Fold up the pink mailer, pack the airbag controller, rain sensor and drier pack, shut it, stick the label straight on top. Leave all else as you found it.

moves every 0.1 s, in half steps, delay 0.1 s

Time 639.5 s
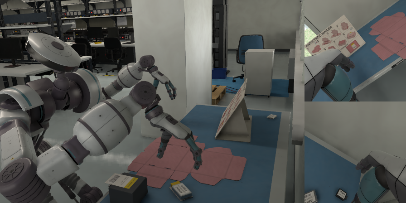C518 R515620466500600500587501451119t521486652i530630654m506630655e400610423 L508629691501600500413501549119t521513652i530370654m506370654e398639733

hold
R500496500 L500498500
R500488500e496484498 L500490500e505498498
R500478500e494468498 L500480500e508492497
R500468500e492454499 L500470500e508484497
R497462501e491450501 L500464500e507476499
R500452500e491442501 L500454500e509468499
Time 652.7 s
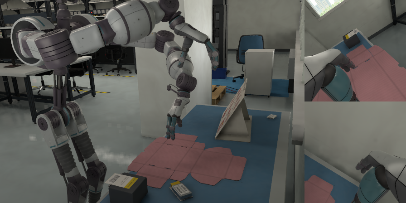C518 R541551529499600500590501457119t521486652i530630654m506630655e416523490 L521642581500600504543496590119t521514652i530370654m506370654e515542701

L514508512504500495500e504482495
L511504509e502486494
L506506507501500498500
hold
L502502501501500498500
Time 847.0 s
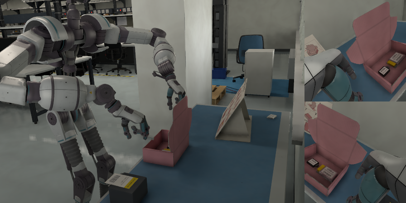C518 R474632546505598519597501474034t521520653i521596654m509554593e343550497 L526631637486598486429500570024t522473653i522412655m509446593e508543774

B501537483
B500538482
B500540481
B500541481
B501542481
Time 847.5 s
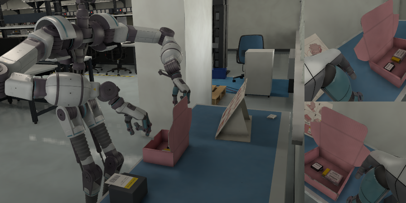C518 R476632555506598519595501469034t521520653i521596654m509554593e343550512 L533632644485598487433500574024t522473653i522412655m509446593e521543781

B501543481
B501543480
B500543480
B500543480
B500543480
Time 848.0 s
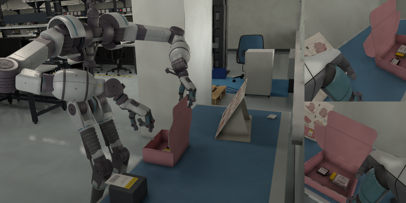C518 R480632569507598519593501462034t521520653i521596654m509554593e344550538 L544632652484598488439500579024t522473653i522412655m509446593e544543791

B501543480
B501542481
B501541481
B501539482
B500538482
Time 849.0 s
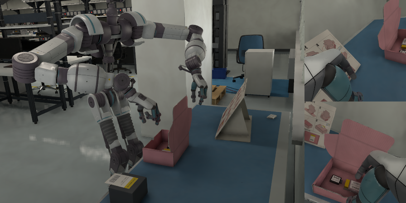C518 R489632589509598517587501451034t521520653i521596654m509554593e350550575 L563632665482598490449500586024t522473653i522412655m509446593e580543802

B500526488
R498500499501500498500 B500523489
B500520490
B500517492
B500515494
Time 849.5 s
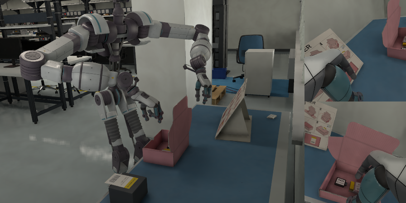C518 R492632596511598517585500448034t521520653i521596654m509554593e353550586 L568632668482598490452500588024t522473653i522412655m509446593e590543804

B500512495
B500509496
hold
R498500499 B501503499
B503506500
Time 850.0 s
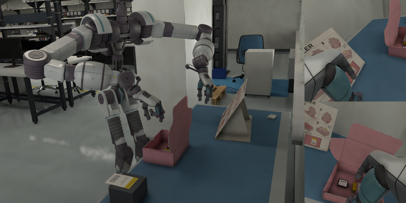C518 R494632598511598517584500446034t521520653i521596654m509554593e354550589 L571632669482598491453500588024t522473653i522412655m509446593e594543805

B506514500
B510522500
B514529500
B515531500
B514529500
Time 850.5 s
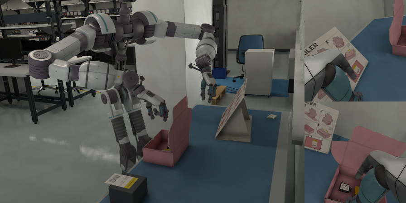C518 R503632601511598517584500446034t521520653i521596654m509554593e365550593 L580631672482598491453500588024t522473653i522412655m509446593e605543808

B511523500
B507514500
hold
hold
L494498498500500500500
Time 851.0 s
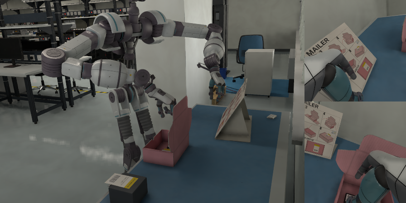C518 R513632604510598517584500446034t521520653i521596654m509554593e372550595 L590632675482598491453500589024t522473653i522412655m509446593e612543810

hold
hold
hold
hold
hold
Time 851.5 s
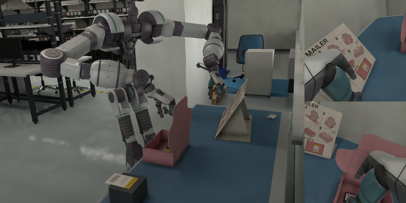C518 R512632603511598517584500446034t521520653i521596654m509554593e372550595 L589632675481598491453500589024t522473653i522412655m509446593e612543810

hold
L513496522t500502500i500498500
L530490549499498502500t500506500i499494499
L551484581498496504500t500509500i499491499
L562478603497494503500t500511500i499489500
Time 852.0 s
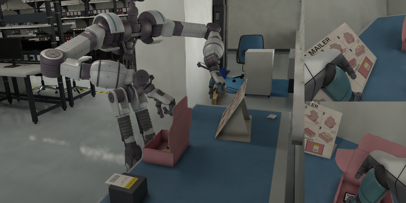C518 R512632603511598517584500446034t521520653i521596654m509554593e372550595 L593630680481598490453500588029t521476653i522408655m509446593e609539820

L569476617497494503500t500509500i500491500
L569476617498494504500
L571478613498494504500i500498500
L571478613498494504500
L572478615498494504500
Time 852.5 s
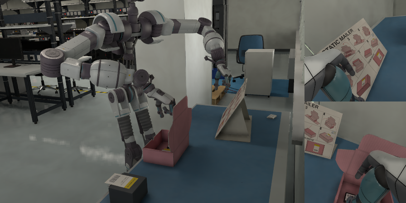C518 R512632603511598517584500446034t521520653i521596654m509554593e372550595 L610624708479597487448501586044t522486653i521398654m509446593e595528846

L570478615498494504500
L570478615498494504500e436476567
L571478613498494504500
L573482601498494504500
L575488580498494504500
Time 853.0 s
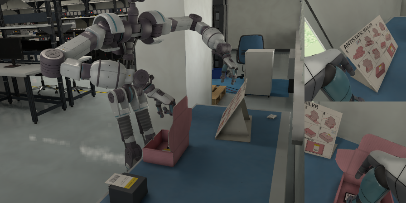C518 R512632604511598517584500446034t521520653i521596654m509554593e372551595 L628619737478596484444501583045t522486653i521398655m509446593e579522862

L581510529498494504500
L587532477498494504500
L593544434498494504500
L597550421500494504500
L597552416499494502500
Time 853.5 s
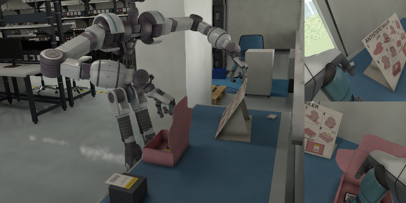C518 R512632604511598517584500446034t521520653i521596654m509554593e372551595 L647622738475595480440501580045t522486653i521398655m509446593e587525855

L596552418499494502500e577534395
L594550417497492501500
L597546414498492499500
L594558417500492500500
L595556415498492499500
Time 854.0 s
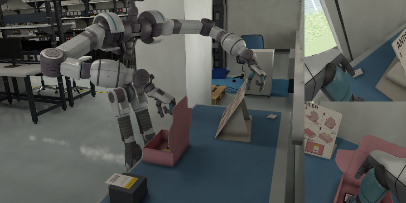C518 R512632603511598517584500446034t521520653i521596654m509554593e372550595 L671634717473594477436500577045t522486653i521398655m509446593e605534829

L591554418497492501500e541554378
L580558425
L554568442501496498500
L525580460501496498500
L504576480
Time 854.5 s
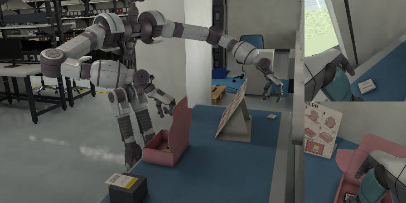C518 R512632603511598517584500446034t521520653i521596654m509554593e372550595 L692650698471593475432499574044t522486653i521398655m509446593e614552797

L496558490
L495532496
hold
hold
hold
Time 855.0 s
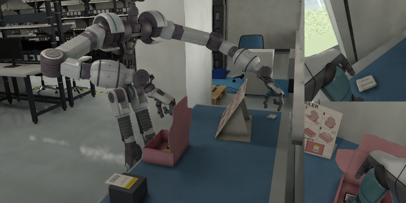C518 R512632603511598517584500446034t521520653i521596654m509554593e372550595 L692660696472593475432500573044t522486653i521398655m509446593e613558793

hold
L494506487
L489512474500498500500e503500482
L482522458e503506471
L484528455500498500500e500512468
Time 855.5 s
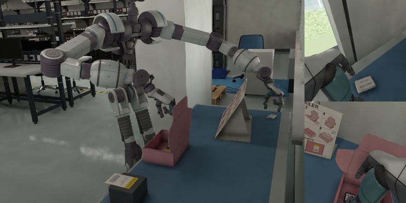C518 R512632603511598517584500446034t521520653i521596654m509554593e372550595 L690662693473593474431500573044t522486653i521398655m509446593e614558790

L486538466500498500500e498522469
L493538484
L500530496
L498526499
L500514500
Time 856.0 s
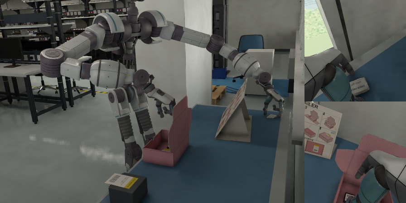C518 R512632603511598517584500446034t521520653i521596654m509554593e372550595 L688669686473593474430500572044t522486653i521399654m509446593e612563785

hold
hold
hold
Lt499500500
L498510499i499499500
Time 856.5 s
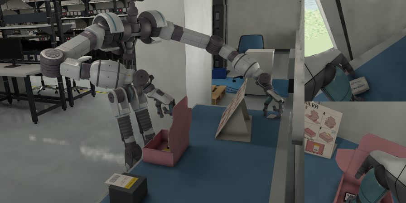C518 R512632604511598517584500446034t521520653i521596654m509554593e372550595 L688670687473593474430500572044t522486653i522399654m509446593e612564785

L498504499
L498502499t499496500i499503500
Lt500494500i500505500
hold
Lt500495500i500505500
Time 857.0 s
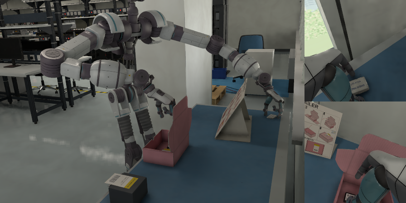C518 R512632603511598517584500446034t521520653i521596654m509554593e372550595 L688669686473593474430500572039t522482653i521401654m509446593e613563785

Lt499496500i500505500
Li500505500
Lt500497500i501505500
Lt500497500i501505500
Lt500496500i500505500
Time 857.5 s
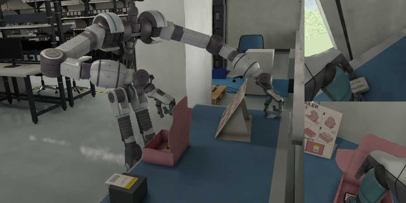C518 R512632603511598517584500446034t521520653i521596654m509554593e372550595 L688669686473593474430500572032t522478653i522407655m509446593e613563785

Li500505500
Lt500496500i500505500
Lt500496500i501505500
Lt500496500i501505500
Lt499496500i500505500
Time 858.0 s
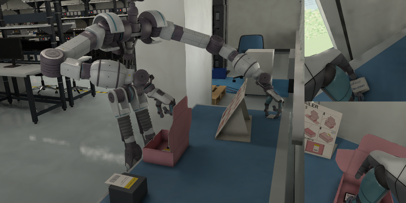C518 R512632603511598517584500446034t521520653i521596654m509554593e372550595 L688669686473593474430500572025t522474653i523413655m509446593e613563785

L500502500t499496500i500505500
Lt500498499i500502499
Lt500492498i501507498m500500497
Lt501487497i502512497m500501496
Lt501486497i502513497
Lt500488498i501511498m500500496
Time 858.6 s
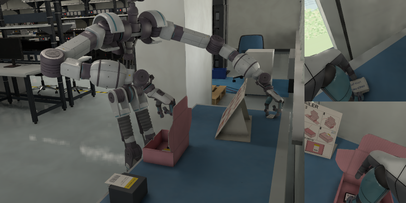C518 R512632603511598517584500446034t521520653i521596654m509554593e372550595 L688669686473593474430500572021t522472653i523415654m509446590e613563785

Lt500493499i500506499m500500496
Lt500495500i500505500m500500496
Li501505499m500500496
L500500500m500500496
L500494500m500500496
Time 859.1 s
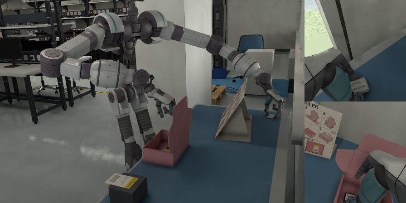C518 R512632603511598517584500446034t521520653i521596654m509554593e372550595 L688669686473593474430500572022t522473653i523415655m509446584e613563785

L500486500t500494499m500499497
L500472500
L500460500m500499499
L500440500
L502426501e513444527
